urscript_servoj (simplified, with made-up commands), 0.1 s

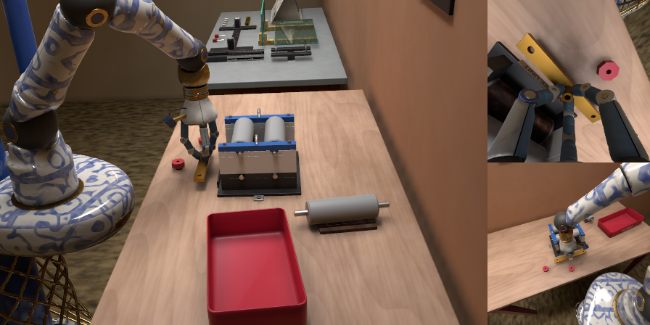R joints 11 37 71 122 -47 55 -43, 325 265 48, 3 -2 -100, -65 76 -3, 10, tips 0 -15 146, 11 6 146, -10 6 146. Torso joints 468. Base. Camera 934 -811 627, -38 81 -44, 92 39 -6
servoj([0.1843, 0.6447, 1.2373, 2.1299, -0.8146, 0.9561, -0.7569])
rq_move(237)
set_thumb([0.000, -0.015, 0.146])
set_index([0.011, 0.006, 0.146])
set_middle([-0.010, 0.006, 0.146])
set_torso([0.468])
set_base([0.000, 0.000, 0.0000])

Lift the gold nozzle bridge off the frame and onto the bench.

servoj([0.1465, 0.6727, 1.1837, 2.1477, -0.8682, 0.9121, -0.7168])
rq_move(255)
set_thumb([0.000, 0.002, 0.138])
set_index([-0.007, -0.006, 0.134])
set_middle([0.006, -0.006, 0.135])
